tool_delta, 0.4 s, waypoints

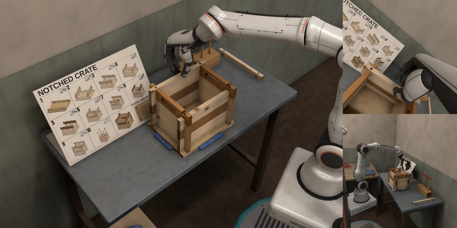R 28 893 1090, 0 100 2, -66 -2 75, 26, tips 21 43 176, 34 90 178, 9 90 178, -14 57 94, -30 56 85. Base. Camera 1925, 0 72 69, 100 0 0

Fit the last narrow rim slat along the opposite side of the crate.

R423502474500501468501t500500500i500500500m500500500r500500500l500500500 B500500500
